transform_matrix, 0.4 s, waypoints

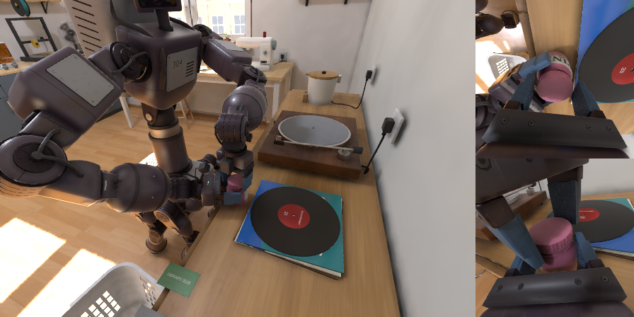R 518 -281 48, 90 42 -8, 42 -91 -1, 64. L 520 -282 88, 1 0 -100, 97 -23 1, 65. Camera 723 -738 507, -33 76 -57, 93 37 -4
right matrix: 0.074 0.420 0.905 0.518 0.024 -0.908 0.419 -0.281 0.997 -0.009 -0.077 0.048; gripper: 0.064
left matrix: 0.229 0.973 0.012 0.520 0.973 -0.229 0.002 -0.282 0.005 0.011 -1.000 0.088; gripper: 0.065

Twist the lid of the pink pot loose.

right matrix: 0.077 0.421 0.904 0.518 0.023 -0.907 0.420 -0.281 0.997 -0.011 -0.079 0.047; gripper: 0.054
left matrix: 0.849 0.528 0.016 0.519 0.528 -0.849 -0.002 -0.282 0.012 0.010 -1.000 0.088
